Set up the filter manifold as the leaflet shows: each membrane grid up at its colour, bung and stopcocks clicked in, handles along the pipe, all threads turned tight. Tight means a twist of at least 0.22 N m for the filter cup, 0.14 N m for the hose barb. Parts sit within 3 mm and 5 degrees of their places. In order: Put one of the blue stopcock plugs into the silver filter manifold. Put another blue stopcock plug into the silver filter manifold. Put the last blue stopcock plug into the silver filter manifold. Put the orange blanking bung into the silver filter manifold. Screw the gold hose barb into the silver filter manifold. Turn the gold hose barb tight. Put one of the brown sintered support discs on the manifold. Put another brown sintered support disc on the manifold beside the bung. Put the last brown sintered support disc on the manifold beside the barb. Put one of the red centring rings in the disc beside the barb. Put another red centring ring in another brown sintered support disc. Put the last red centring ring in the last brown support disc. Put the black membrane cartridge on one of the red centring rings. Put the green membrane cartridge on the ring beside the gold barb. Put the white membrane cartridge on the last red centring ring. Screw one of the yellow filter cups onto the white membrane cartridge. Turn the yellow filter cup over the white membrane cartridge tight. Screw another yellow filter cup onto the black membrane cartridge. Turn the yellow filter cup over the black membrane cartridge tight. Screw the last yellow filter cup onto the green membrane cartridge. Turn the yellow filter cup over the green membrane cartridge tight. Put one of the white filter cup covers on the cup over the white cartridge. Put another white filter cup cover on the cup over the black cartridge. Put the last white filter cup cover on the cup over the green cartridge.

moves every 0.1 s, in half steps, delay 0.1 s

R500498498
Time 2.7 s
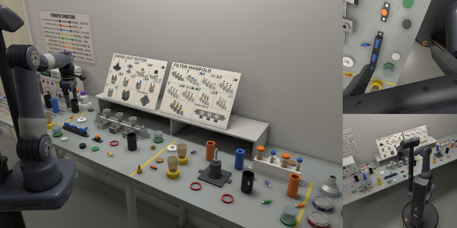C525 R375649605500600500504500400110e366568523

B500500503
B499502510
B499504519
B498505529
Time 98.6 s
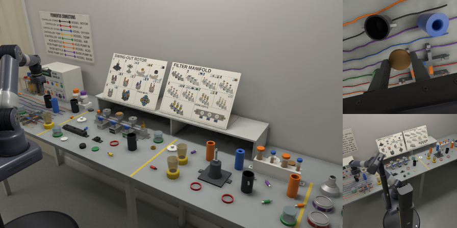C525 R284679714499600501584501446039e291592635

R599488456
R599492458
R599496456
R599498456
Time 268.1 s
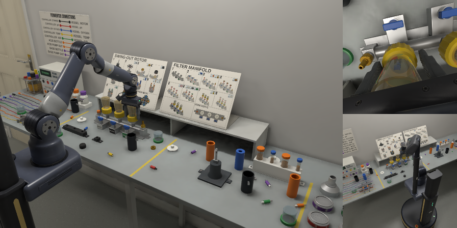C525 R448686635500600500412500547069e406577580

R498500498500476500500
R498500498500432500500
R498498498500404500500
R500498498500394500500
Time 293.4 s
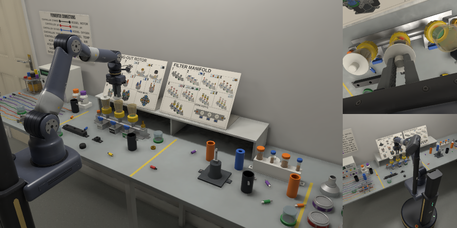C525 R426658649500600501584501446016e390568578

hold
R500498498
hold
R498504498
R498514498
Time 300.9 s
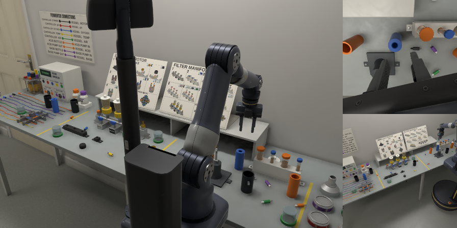C525 R591660546500600500596500472040e548561485

hold
R508492502500498500500
R519484506500496500500
R542484513500490500500
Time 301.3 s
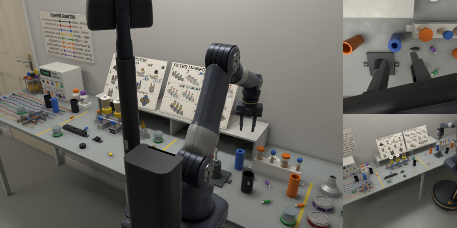C525 R592659547500600500596500473040e548561486

R565486520500482500500
R582490528500478500500
R589496532502476500500
R593506532502476500500
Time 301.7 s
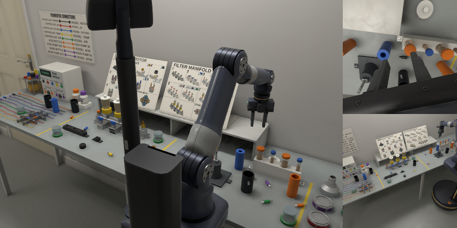C525 R607656552499600500599501487040e555565490

R592516530500476498500
R582536528500478498500
R569558523500482498500
R553578518500486498500
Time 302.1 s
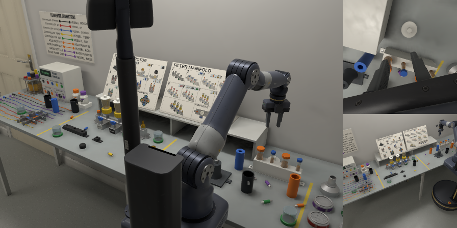C525 R627662559499600500600501504040e569578499

R540588513500490500500
R527594508500494500500
R518596504502496498500
R510588502502496498500
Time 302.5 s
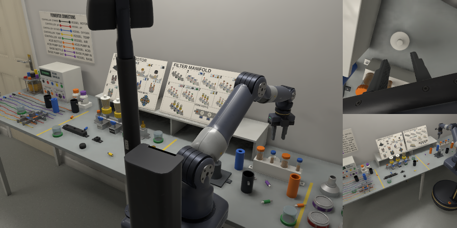C525 R635682562499600500599501511040e578592506

R504576499
R500552498
R498532498
R498514500
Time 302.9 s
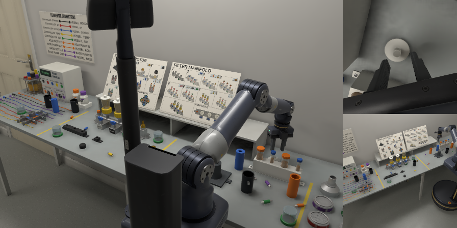C525 R636697562499600500599501513040e582600508

hold
hold
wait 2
R497508497
R493520494
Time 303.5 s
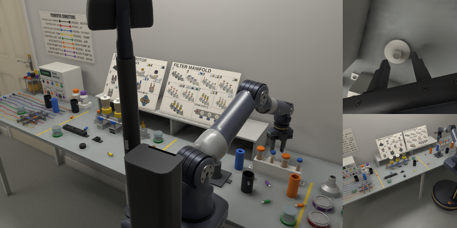C525 R636698562500600500599500513040e582601509

R491534494
R493540496
R497534497
R497524497
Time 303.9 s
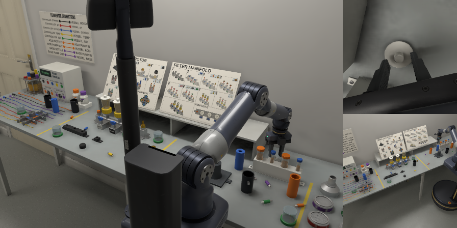C525 R635705561500600500599500513040e583603510

R498510498
hold
hold
R500498498500500500469
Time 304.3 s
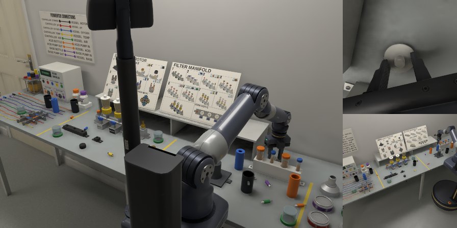C525 R634709561500600500599500513040e583605510

hold
hold
hold
hold
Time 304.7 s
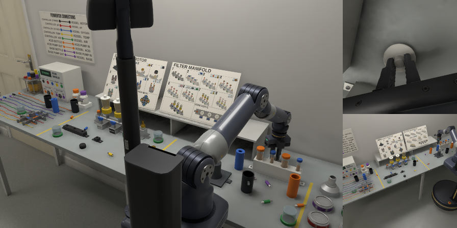C525 R635709561500600500599500513017e583605510

hold
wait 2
R498486500
R498472500
R498448498
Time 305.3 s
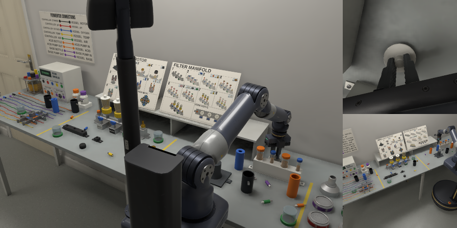C525 R634707561500600500599500513016e583604510

R498428498
R496410499500502500500
R492402498
R488396497500502500500
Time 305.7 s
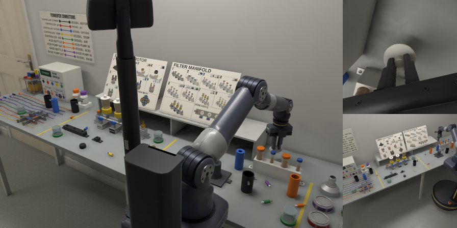C525 R634690561500600501599500512016e580596508

R482400498500504500500
R472404498500508500500
R460408495500512500500
R438432495500518500500
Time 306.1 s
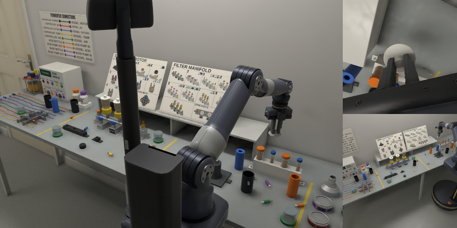C525 R629669561500600501600500507016e574585503

R418458493500522500500
R411484493500524502500
R424500494500522502500
R446510495500516500500
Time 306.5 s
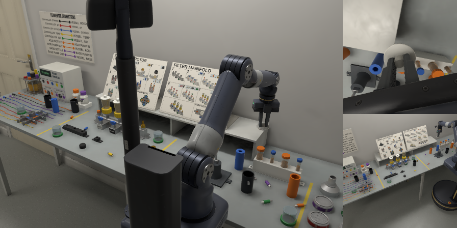C525 R612661560500600501600500490016e563574498

R470512496500508500500
R489508496
R497502497
hold
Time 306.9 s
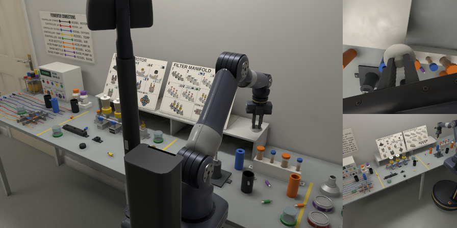C525 R606663560500600501599500485016e559571497

hold
B499502500
B498507500
B495515499
B493524499
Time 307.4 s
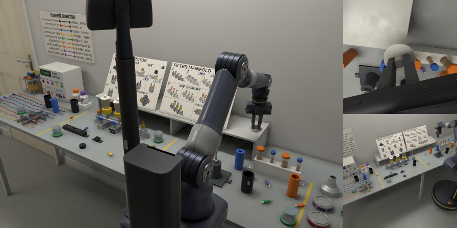C525 R605664560500600501599500485016e558571498

B490532499
B488539498
B486546498
B484551498
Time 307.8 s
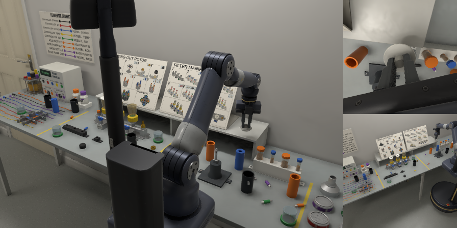C525 R592664563500600501599500485016e544571501

B482556497
B481560497
B480564497
B480564497
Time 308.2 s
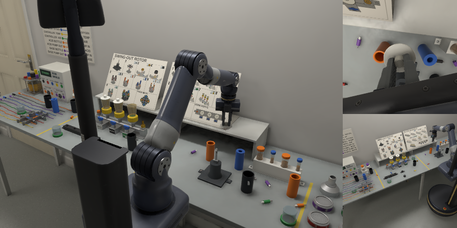C525 R568664568500600501599500484016e520571507

B480566497
B480566498
B480565498
B481561497
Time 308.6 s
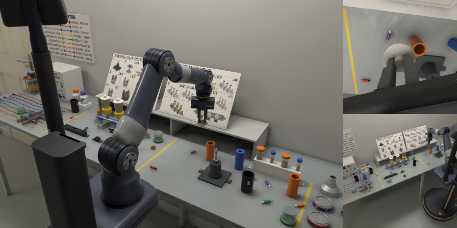C525 R539664576500600501599500483016e491571514

B482558497
B483555498
B484549498
B486544498
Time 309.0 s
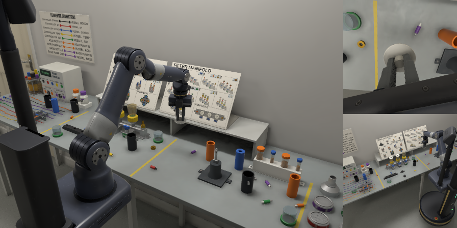C525 R514663582500600501598500482016e465571521

B488537498
B491529499
B493523499
B496515499
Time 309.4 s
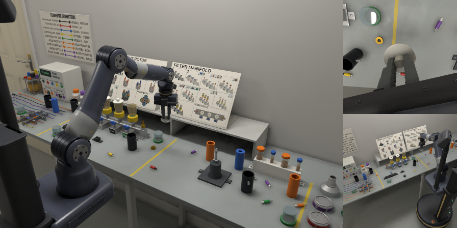C525 R497663586500600501598500482016e448571526

B498506500
B502508500
B508521500
B512536500
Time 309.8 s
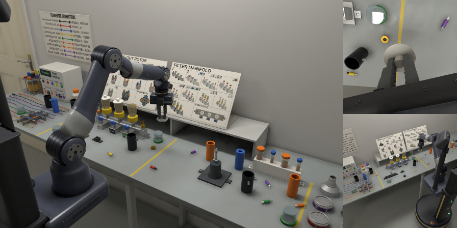C525 R494663588500600501598500482016e444571528

B514544500
B514543500
B512534500
B507520500
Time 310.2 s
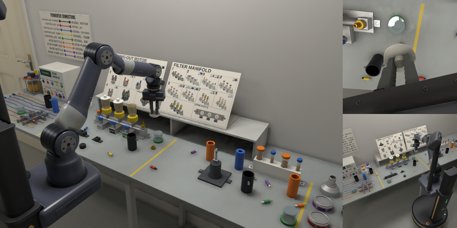C525 R481664603500600500598500482016e432571542

hold
hold
hold
hold
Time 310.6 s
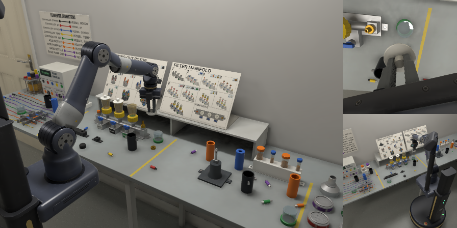C525 R479663606500600501598500482016e429571546

hold
hold
hold
R496488501
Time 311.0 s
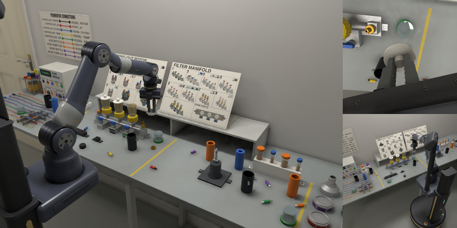C525 R479663607500600501598500482016e429571546

R490478506500504500500
R473472521500510500500
R455472537500516500500
R440476552500520500500
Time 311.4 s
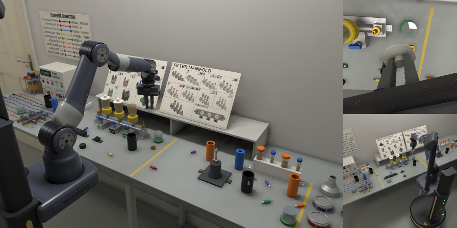C525 R474659611500600501597500477016e427570546

R430484561500524500500
R427490564502526500500
R427492562502526500500
R432498557500524502500
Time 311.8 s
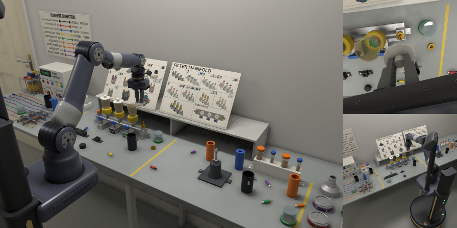C525 R459656625500600501591500459016e421571552

R445502547500520502500
R464506533502514500500
R478510516
R491506504502502500500
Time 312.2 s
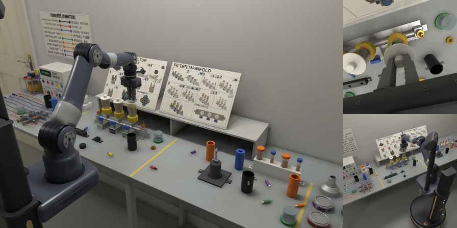C525 R449657634500600500585500447016e417575558

hold
R500498498500500500500
hold
R501500496
R499506496
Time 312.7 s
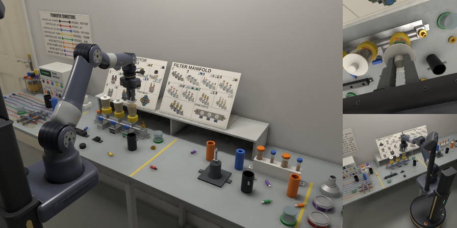C525 R448658635500600501585501447016e417575559

R499512496
R499516496
R499516496
R501516496
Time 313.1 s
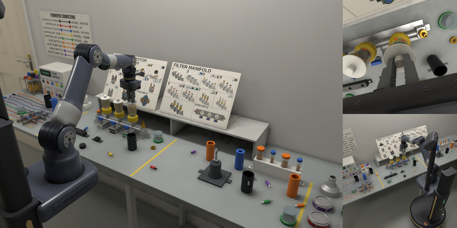C525 R448661634500600501585501447016e417575559

R501516496
R501514496
R498510498
hold
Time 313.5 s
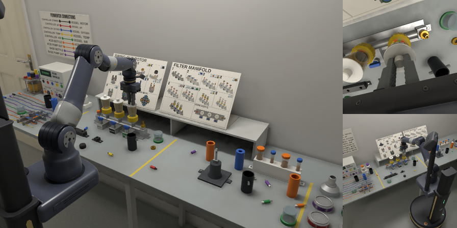C525 R448665634500600501585501447016e417576560

R500500498
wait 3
R500498498500500500515
hold
hold
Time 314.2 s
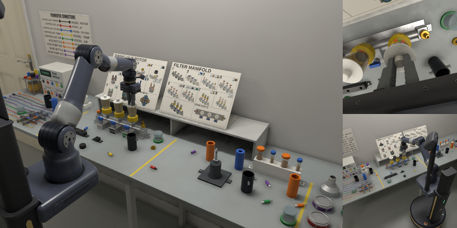C525 R448665634499600501585501447019e417576560

hold
hold
hold
R501484496
R499468496
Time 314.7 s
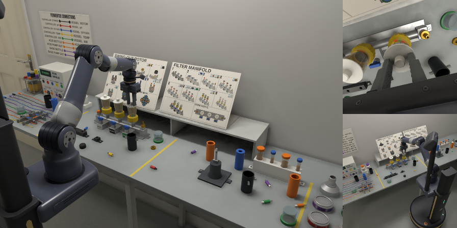C525 R448665634499600501585501447031e417577561

R494444489
R485428474500500500538
R469434446
R455450425
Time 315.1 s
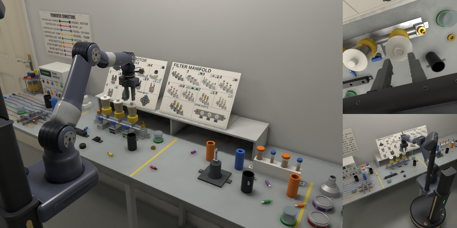C525 R446654632500600501585501447031e415572556

R450470418
R453484422
R466494441
R477498462
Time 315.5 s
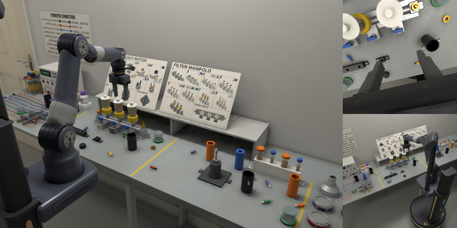C525 R436647616500600501585501447067e408560540

R490500481
hold
hold
hold
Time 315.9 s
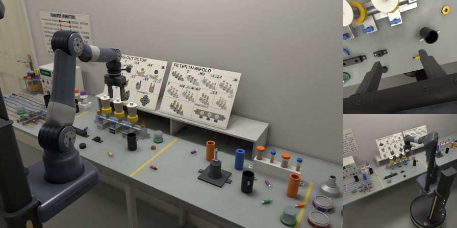C525 R433646611500600501585501447069e406558536

hold
hold
hold
hold
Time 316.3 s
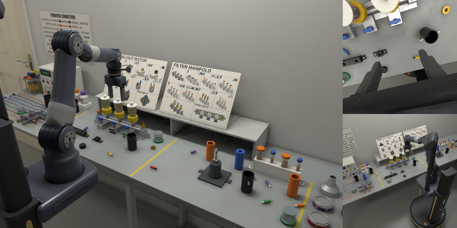C525 R433647611500600501585501447069e406558536

hold
hold
hold
hold
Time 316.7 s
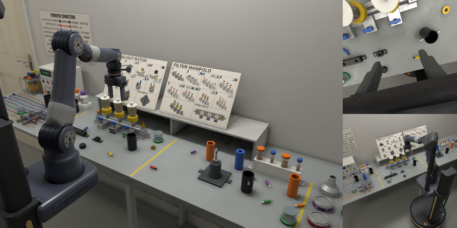C525 R433647611500600501585501447069e406558536

done
